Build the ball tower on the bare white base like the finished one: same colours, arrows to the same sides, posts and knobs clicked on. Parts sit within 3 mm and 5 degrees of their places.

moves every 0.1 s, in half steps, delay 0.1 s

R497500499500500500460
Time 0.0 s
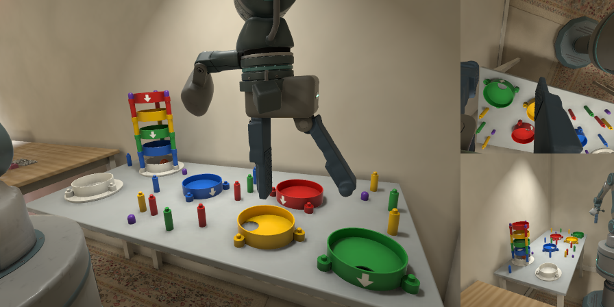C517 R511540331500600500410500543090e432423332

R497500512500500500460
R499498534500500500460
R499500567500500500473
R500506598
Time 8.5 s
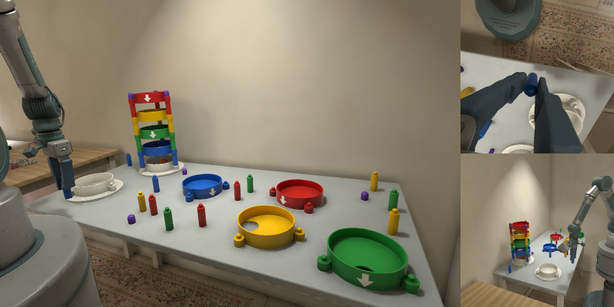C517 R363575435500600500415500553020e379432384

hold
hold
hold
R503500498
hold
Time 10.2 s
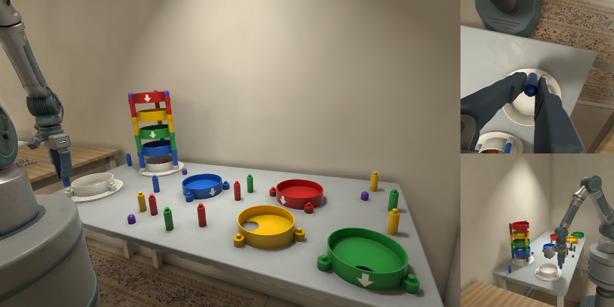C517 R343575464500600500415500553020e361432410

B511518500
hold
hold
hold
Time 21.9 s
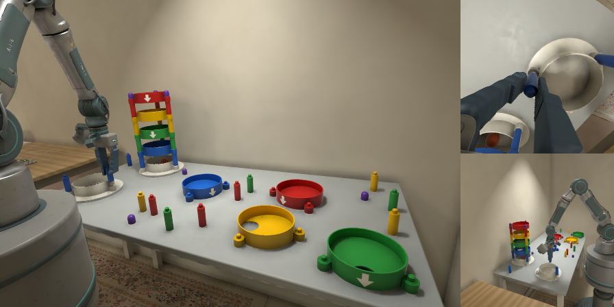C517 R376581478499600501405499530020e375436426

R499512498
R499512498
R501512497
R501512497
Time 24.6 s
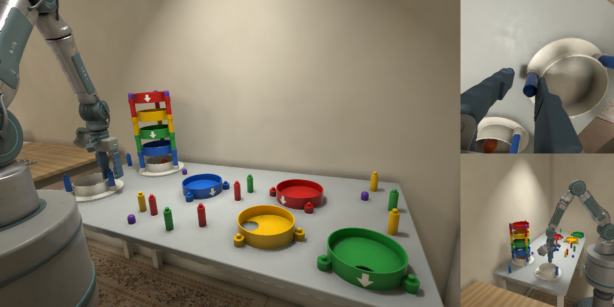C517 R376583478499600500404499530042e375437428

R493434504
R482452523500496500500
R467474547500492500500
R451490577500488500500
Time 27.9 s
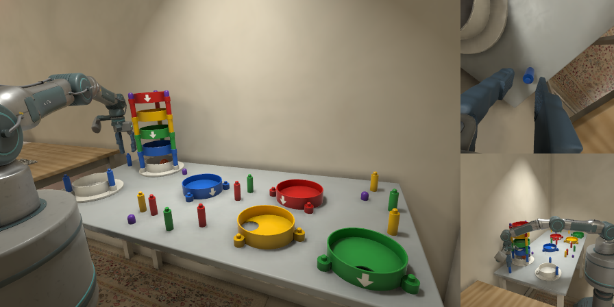C517 R358584560500600499400500492042e365501467

R506540496
R504528498
hold
R500504496
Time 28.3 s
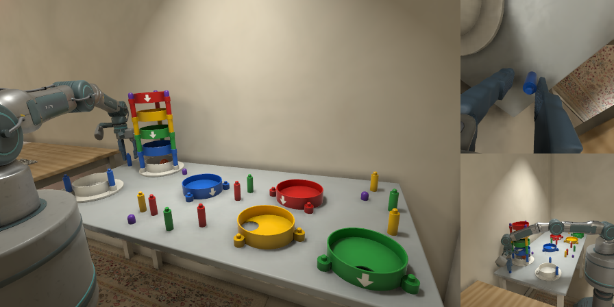C517 R360592561500600500400500492042e366506468

hold
hold
R500500494500500500460
R502500494500500500460
R502500496500500500460
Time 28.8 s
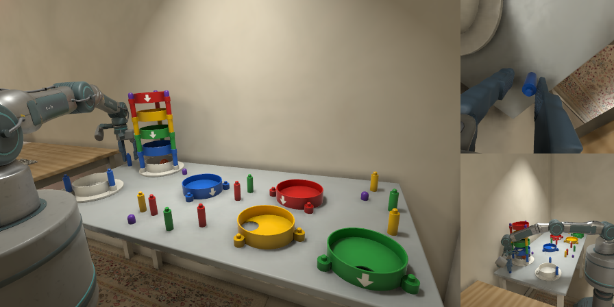C517 R359592560500600499400500492042e366507468

R500500496500500500462
hold
hold
R500498494
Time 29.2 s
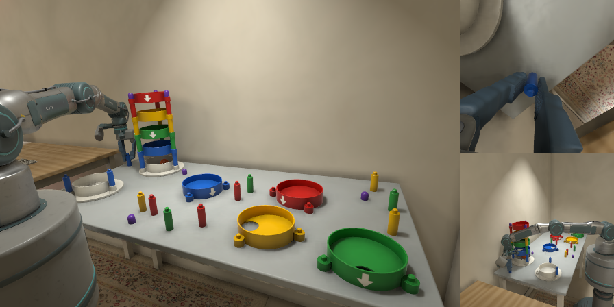C517 R359592561500600499400500492020e366507468

R501486490
R499474482502498502500
R493466459502496500500
R489466435500496500500
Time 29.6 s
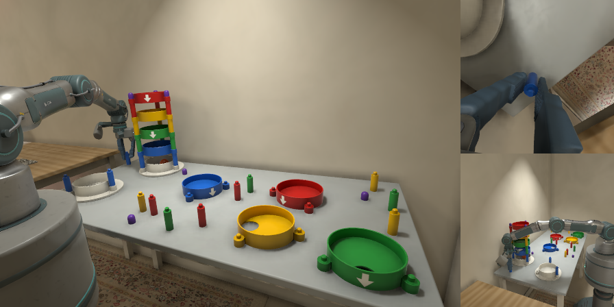C517 R359589558499600500400499491020e366501467

R485466414500494500500
R483470402500492500500
R481474393498492500500
R481476393498492500500
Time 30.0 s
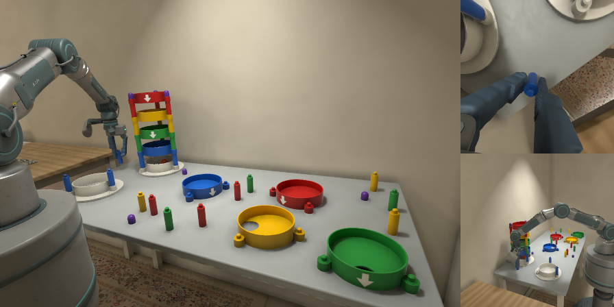C517 R356583541500600501401500486020e364475459

R483480393498492500500
R482482392498492500500
R479486395496492501500
R482490401498494502500
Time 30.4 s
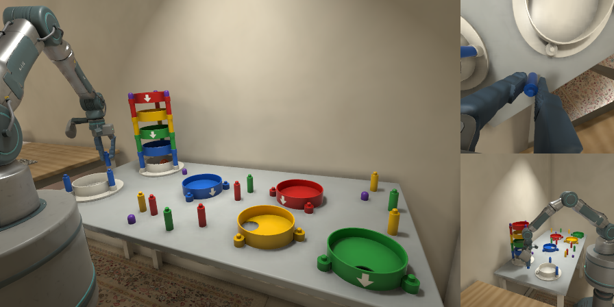C517 R352578519500600501402500481020e362456447

R487498420498496500500
R491506443498496500500
R494508470
hold
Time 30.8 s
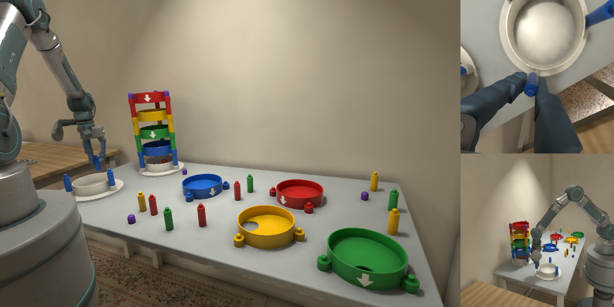C517 R349578505500600500403500477020e361447438

hold
hold
R500502498
hold
hold
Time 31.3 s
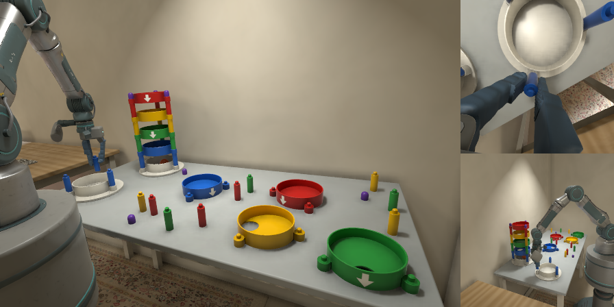C517 R349578504500600500403500477020e361447438

R500502498
hold
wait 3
R502504498
R506508501
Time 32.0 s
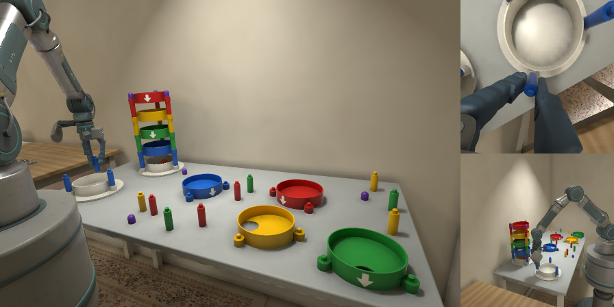C517 R349578504500600500403500477020e360447438

R506512501
R502512498
R501514496
R501514496
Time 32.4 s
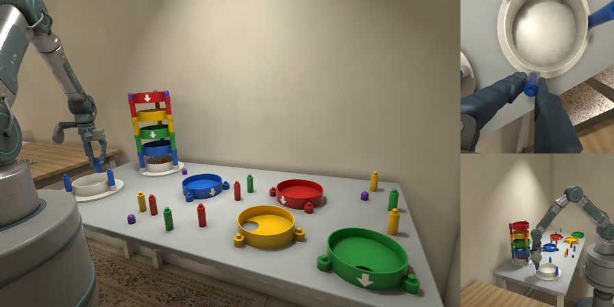C517 R350580505500600500403500477020e361448439

R500512498
R500512498
R500510498
R501512496
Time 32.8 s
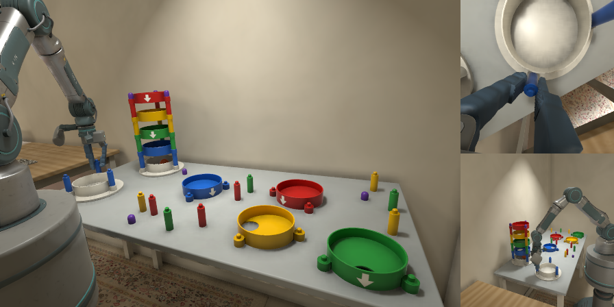C517 R350583505500600500403500477020e360449441

R501512496
R501512496
R500514498
R500518498
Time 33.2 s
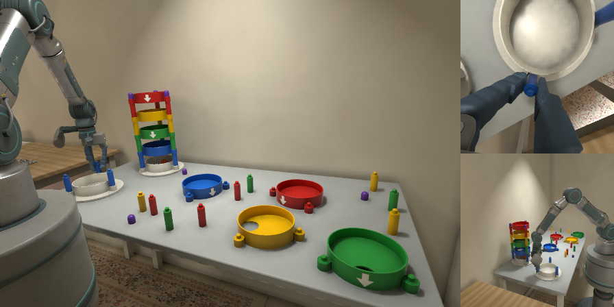C517 R350584505500600500403500477020e360450441

R500522498
R501526496
R501532496
R500502500500500500500
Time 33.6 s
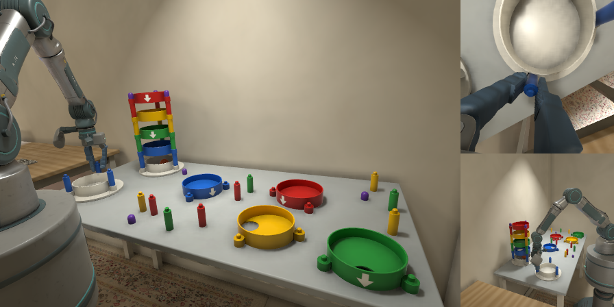C517 R350585505500600500403500477020e360450442

R500502498500500502500
hold
hold
hold
